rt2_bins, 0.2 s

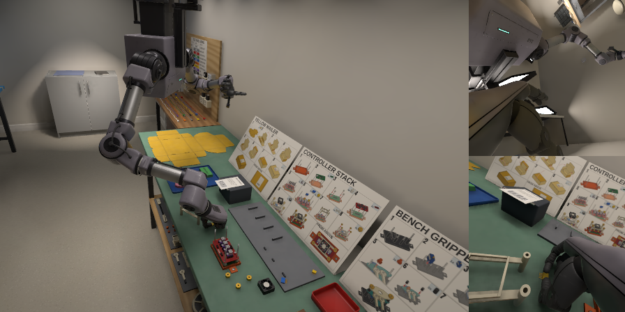R 377 -437 0, -11 15 -98, 81 59 0, 1, tips 15 34 109, 22 56 110, 5 43 74, -11 40 67, -27 37 60. L 358 107 416, 74 -64 18, 66 65 -39, 96, tips 15 12 123, 26 -105 124, 5 -106 125, -16 -106 122, -40 -102 103. Base. Camera 535 -1269 727, -10 89 -44, 99 15 7

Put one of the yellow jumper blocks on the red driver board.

0 128 128 129 128 128 128 254 129 129 127 128 128 127 128 128 127 128 128 126 128 128 126 128 128 128 128 128 128 0 128 128 128 128 128 128 128 128 128 128 128 128 128 128 128 128 128 128
